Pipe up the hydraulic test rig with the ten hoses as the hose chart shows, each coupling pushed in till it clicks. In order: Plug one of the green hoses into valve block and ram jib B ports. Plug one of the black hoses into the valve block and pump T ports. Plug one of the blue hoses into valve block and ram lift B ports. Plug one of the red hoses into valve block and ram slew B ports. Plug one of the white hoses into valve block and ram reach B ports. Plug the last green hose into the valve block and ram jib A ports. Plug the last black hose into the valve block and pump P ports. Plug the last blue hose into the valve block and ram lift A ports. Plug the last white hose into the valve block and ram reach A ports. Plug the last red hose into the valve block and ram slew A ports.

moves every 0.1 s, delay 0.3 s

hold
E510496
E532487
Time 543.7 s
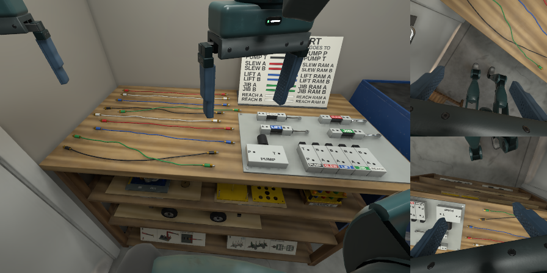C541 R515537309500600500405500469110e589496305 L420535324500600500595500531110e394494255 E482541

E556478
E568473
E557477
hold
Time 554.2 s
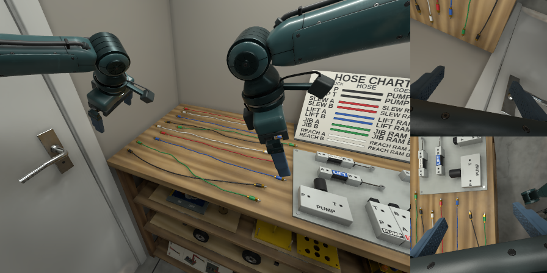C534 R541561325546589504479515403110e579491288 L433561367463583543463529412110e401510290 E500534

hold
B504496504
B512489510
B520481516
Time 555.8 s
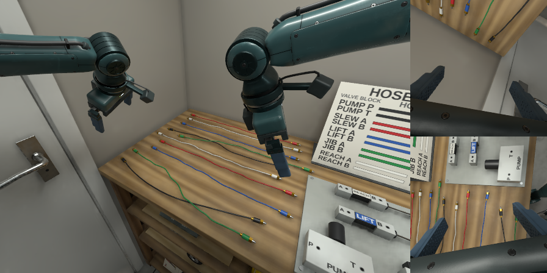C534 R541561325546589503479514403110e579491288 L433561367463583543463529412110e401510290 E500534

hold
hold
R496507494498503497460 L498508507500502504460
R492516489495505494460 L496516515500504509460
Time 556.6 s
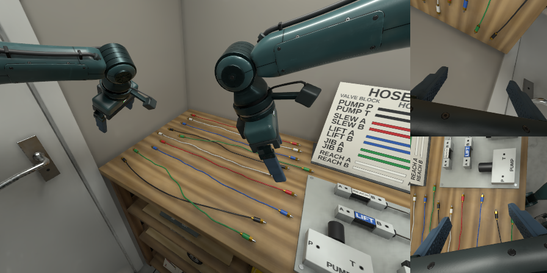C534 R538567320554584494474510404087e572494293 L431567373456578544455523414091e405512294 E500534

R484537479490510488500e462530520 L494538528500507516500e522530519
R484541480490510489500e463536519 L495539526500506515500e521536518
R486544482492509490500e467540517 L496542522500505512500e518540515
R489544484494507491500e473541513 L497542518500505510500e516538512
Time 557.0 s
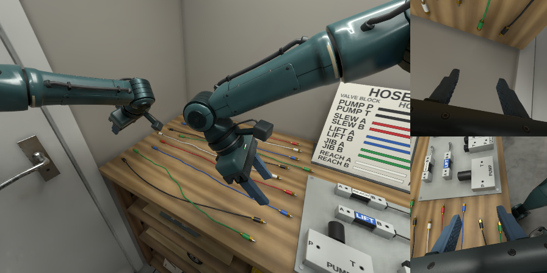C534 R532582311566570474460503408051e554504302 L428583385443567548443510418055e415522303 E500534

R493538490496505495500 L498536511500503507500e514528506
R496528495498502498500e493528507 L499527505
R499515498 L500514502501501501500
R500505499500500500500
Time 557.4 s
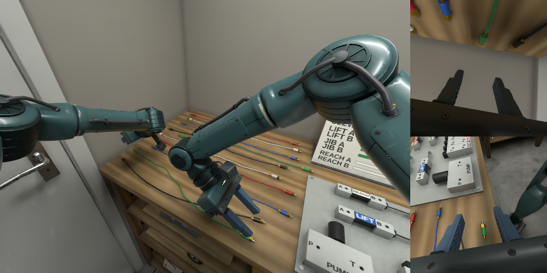C534 R527598305571558461451501413050e544517306 L427599393437559551438501422051e421535308 E500534

hold
hold
R501508505500500501474 L501509501499500500474
R502516508e504517504 L501518502e506517500
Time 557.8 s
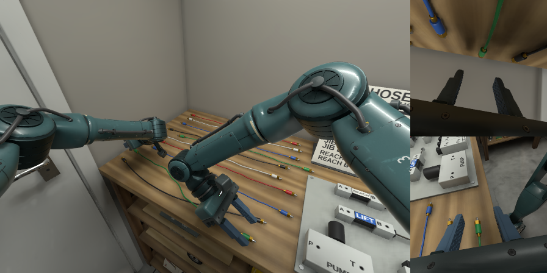C534 R527604305571557459450500413050e542525308 L427604394436557552437500422051e424540309 E500534

R503521506e506524505 L501522502e504523500
R502521503 L500521500
R501517501 L500517499
R500512500 L500512500
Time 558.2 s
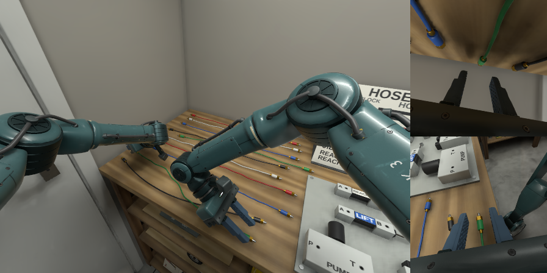C534 R527609307571558459450500413031e543528309 L427609394436558551437499422035e425544309 E500534

R500507500 L500506500
L500504500
hold
hold
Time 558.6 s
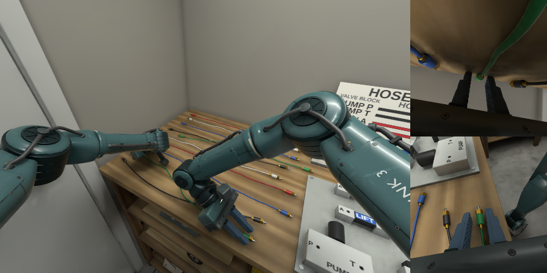C534 R527614308571557459450500413024e543536311 L427615395436557552437500422025e427550309 E500534

R500502500 L500503500
R500501500499500502476 L500501500499500500476
R500500500
R499500500500500501500
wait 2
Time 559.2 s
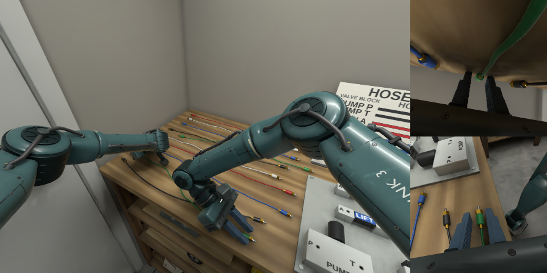C534 R527614307571557459450500413023e543535311 L427615394436557552437500422023e426550309 E500534

hold
R500498501 L501499499
R499490503500500501500 L505490496500499498500
R498479507500499502500 L511478492500498496500
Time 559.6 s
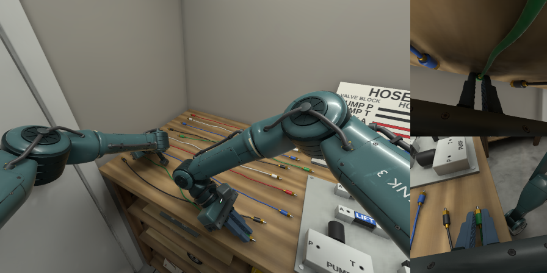C534 R527614307571558459450500413011e543535310 L427615394436557552437500422012e426550309 E500534

R501469512501498506500 L519468486500495494500
R505464515502497510500e521468497 L527465480500493491500
R509464517502496512500e527465494 L532465478500492488500
R511467517501495513500 L533467477501490486500
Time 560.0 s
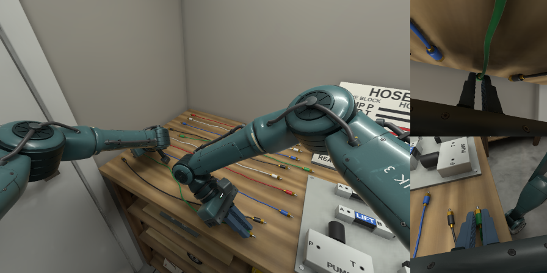C534 R527608309569560460451498413011e546529310 L431608391437560550439502421012e424544309 E500534

R513470517502494514500 L534470476501490485500e501480499
R514473516502494514500 L535472477500490485500
R514474516502495514500 L536473477500489484500
R514476515502495513500 L536475477501489484500
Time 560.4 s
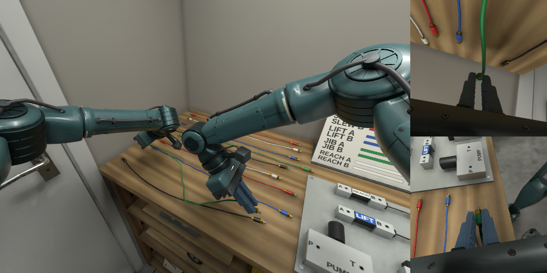C534 R530594316561571465457493410011e556518308 L443595383443569544449512415012e423537308 E500534

R515476516502495513500 L535477478501490485500
R515477515502494514500 L535477478501490485500
R515478514502494514500e531492485 L534478479500490485500e505490499
R515478514502495514500e528494485 L534478479500490485500e506490499
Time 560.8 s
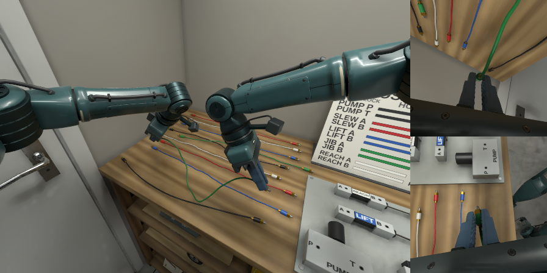C534 R536583323547584472467487407011e572511304 L458583373454581537467523409012e424530308 E500534

R515479514502495514500e528498486 L534478479501490484500e505492499
R514480514502495514500e526501487 L533480479501490485500
R511484511502496511500 L527484484500492488500
R508489508501497507500 L519489489500495491500
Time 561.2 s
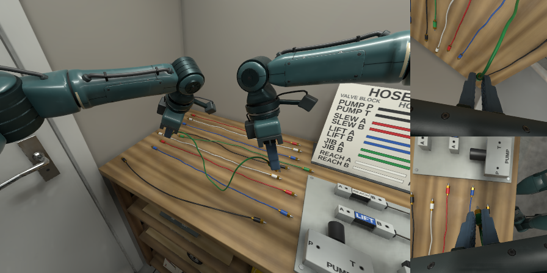C534 R542573329529593478478484404011e585507298 L473573364468589532487530405012e426526307 E500534

R504494504501498504500 L510494494500497495500
hold
R500500500500500500500
hold
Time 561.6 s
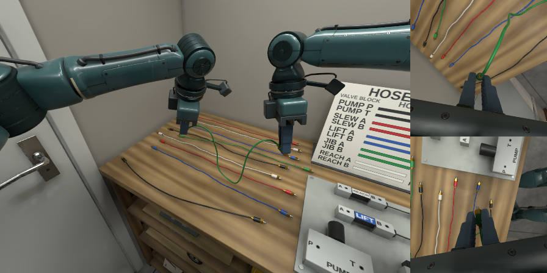C534 R548566334514597481488483402011e595508293 L485566356482594530505532405012e428524307 E500534

hold
hold
B499499498
B497494491
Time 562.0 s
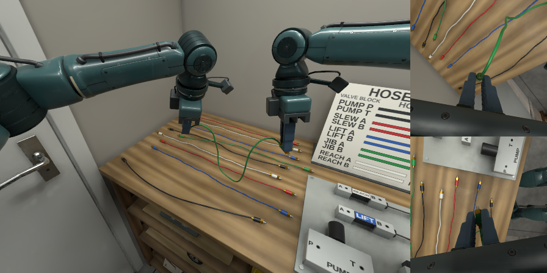C534 R548565334513597481488483402011e595508293 L486566356483594530506531405012e428524307 E500534

B494487480
B491479469
B488474461
B486470456
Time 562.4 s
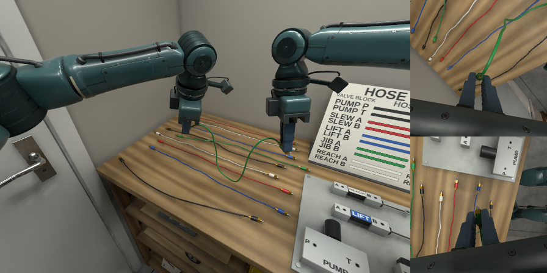C534 R548565334514597481488483402011e595508293 L486566356483594530506531405012e429524307 E500534

B486470455
B486471457
B488475462
B491481471
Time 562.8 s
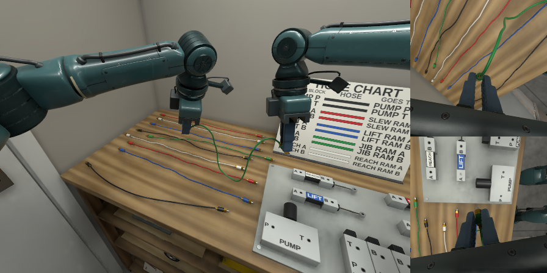C534 R548565334513597481488483402011e595508293 L486566356482594530506531405012e428524307 E500534

B495489482
B498495492
B499495492
B499489484
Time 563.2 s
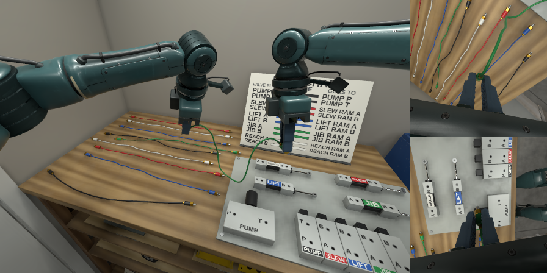C534 R547566334513597482488483402011e594508293 L486565356482594530506532405012e427524308 E500534

B497481472
B496474463
B495470457
B495468455
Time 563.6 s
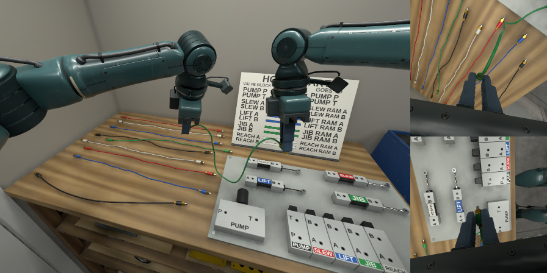C534 R548565334514597481488483402011e595508293 L486566356483594530506531405012e428524307 E500534

B495469455
B495472459
B496477467
B497484476
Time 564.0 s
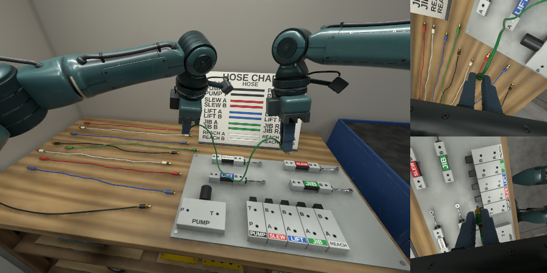C534 R548565334513597481488483402011e592508295 L486566356483594530506531405012e425524306 E500534

B499492487
hold
hold
hold
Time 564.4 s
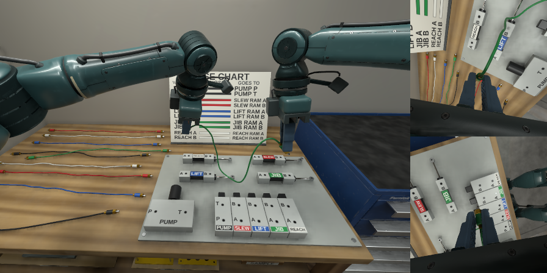C534 R548566334513597482488483402011e594508294 L486566356482594530506532405012e427524307 E500534

hold
hold
hold
hold
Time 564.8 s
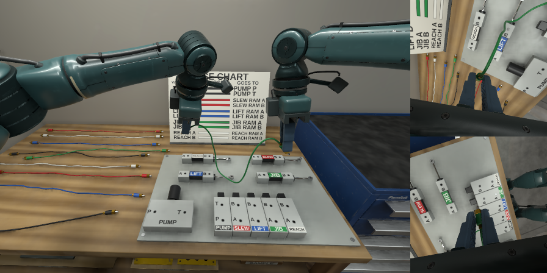C534 R548565334513597481488483402011e595508293 L486566356483594530506532405012e428524307 E500534

hold
R504502503501499503500 L509502494500498496500
R508504506501497507500 L518503488500495492500
R511506509501496511500 L526505483501492489500
R513507512502496513500 L531507480501491487500
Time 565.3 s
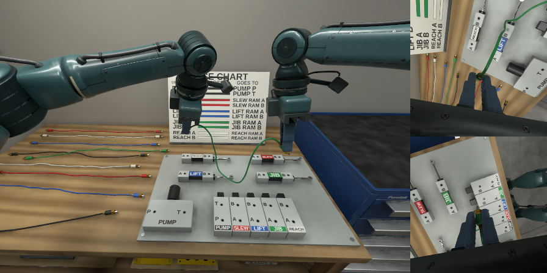C534 R548566335512598482489483402011e596509293 L487566355484594530508531405012e428525307 E500534

R514508512503495514500 L533508479500491485500
R514508512503495514500 L534508479500491485500
R514509512502495514500 L534509479501490485500
R514510512502495514500 L534509479501490485500e505508502
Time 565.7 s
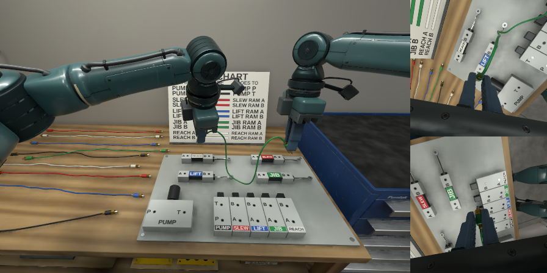C534 R553568339497599484497484401011e602513291 L498568348496595530523530407012e429527308 E500534

R514511511502495514500 L533510479501491485500
R514512511503495514500 L533511479500491485500
R514514511503495513500 L533512479500491485500
R514516511502495513500e506514498 L533514479501491485500
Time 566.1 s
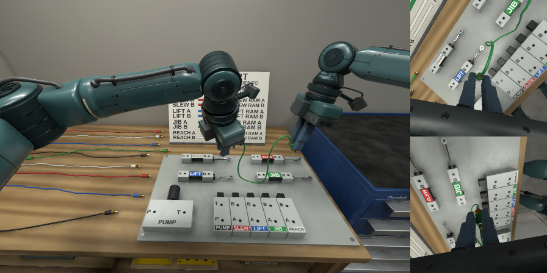C534 R559573344474596486510488401011e611523287 L515573337516593533545523414012e432532310 E500534

R513518511502495514500 L533517480501490485500
R514522511502495514500 L532521480501490485500
R513529510502496512500 L531528481501491486500
R511534508502496510500 L527532483501492488500
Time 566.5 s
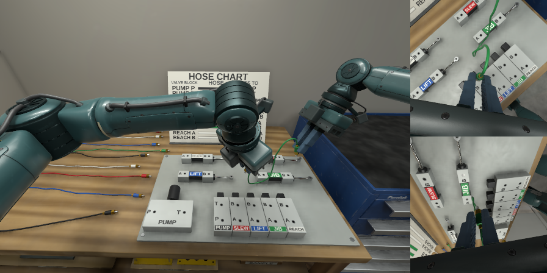C534 R565580349456589486520494402011e614530286 L529579329531588537561511421012e438540311 E500534

R507531505501497507500 L517531488500495492500
R503523502 L508525494500498496500
R500512501 L502514498
R500504500
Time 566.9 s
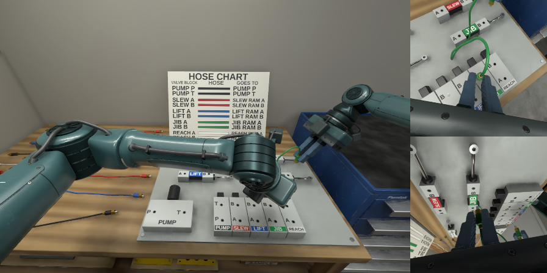C534 R570593353443581484526499403011e613540288 L541592321541581542570501429012e444551311 E500534

hold
hold
hold
hold
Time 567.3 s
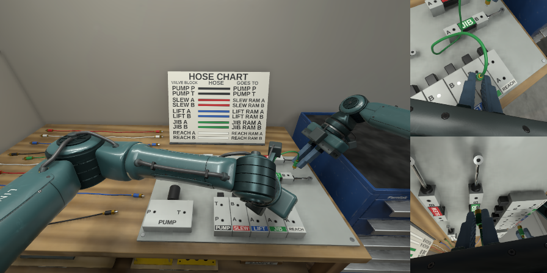C534 R570596353443581484526500403011e613541288 L541595321542580542571500429012e444554310 E500534

R500500500500500501500 L500500501
hold
hold
hold
R496505500e499498501 L503506504e502500500
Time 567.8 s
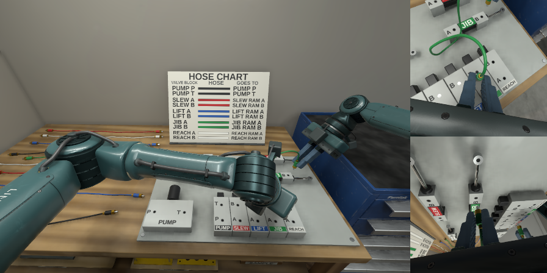C534 R570596353442580484526500403011e613542288 L541595321542580542571500429012e444553310 E500534

R493510499 L506511508e504501500
R493512500 L507512508
R495511500 L505510505
R497508500 L502509502
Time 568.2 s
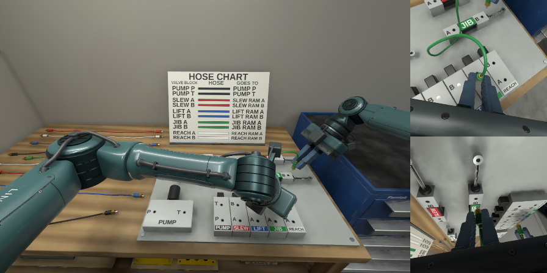C534 R569598353442580484526500403011e613541289 L542597323542581542571500429012e444553310 E500534

R499506499 L501507501
R500505500 L501506500
R501505500 L500505500
R500504500
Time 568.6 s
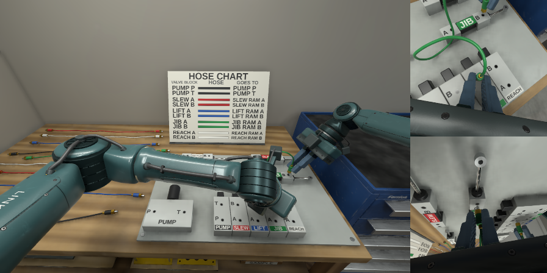C534 R567602353442580484526500403011e612543289 L544601324542580542571500429012e446555310 E500534

hold
hold
R500507500 L499507500
R500512500500500499500 L499512500
R500515500 L499515500
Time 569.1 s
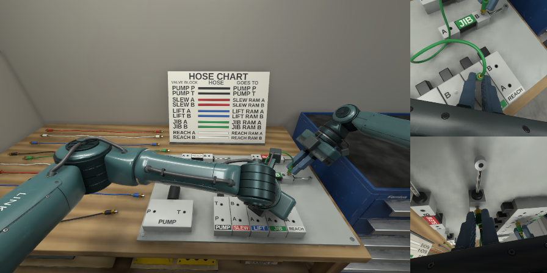C534 R567602353442580485526500403011e612544289 L544602324542580542571500429012e446556310 E500534

R500517500 L499517500
R500517500 L499518500
R500514500 L499514500
hold
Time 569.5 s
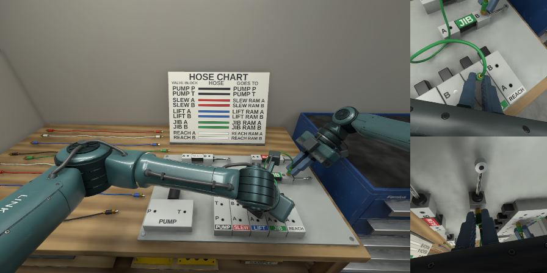C534 R567604354442580485526501403011e612545290 L544604325543579544571500429012e446558310 E500534

R500512500 L499513500
R500506500 L499506500
R500499500e501493499 L499500500
R500498500 L499498500
hold
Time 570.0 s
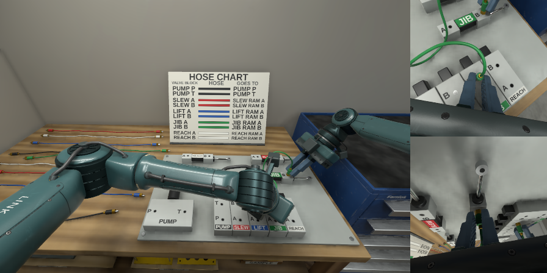C534 R567605354441580485526501403011e612545290 L545604325544579544571500429012e446558310 E500534

hold
L499499500
R500499500500500500511 L499500500500500500511
hold
